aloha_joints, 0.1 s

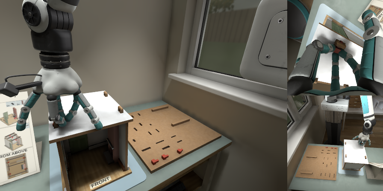R joints -45 51 94 -1 32 64, 473 407 252, 4 2 -100, 95 -32 3, 9, tips 0 -12 143, 89 -29 145, 9 12 144, -5 9 142, -96 -31 142. Torso joints 934. Base. Camera 74 374 469, 82 -43 -36, -45 -89 5
[-0.782, 0.891, 1.635, -0.024, 0.563, 1.125, 0.06, 0.000, -0.012, 0.143, 0.089, -0.029, 0.145, 0.009, 0.012, 0.144, -0.005, 0.009, 0.142, -0.096, -0.031, 0.142, 0.934, 0.000, 0.000, 0.000]

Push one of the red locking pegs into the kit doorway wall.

[-0.787, 0.896, 1.626, -0.025, 0.568, 1.131, 0.00, 0.002, -0.001, 0.136, 0.090, -0.029, 0.145, -0.002, -0.004, 0.131, -0.003, 0.008, 0.141, -0.096, -0.031, 0.142, 0.934, 0.000, 0.000, 0.000]
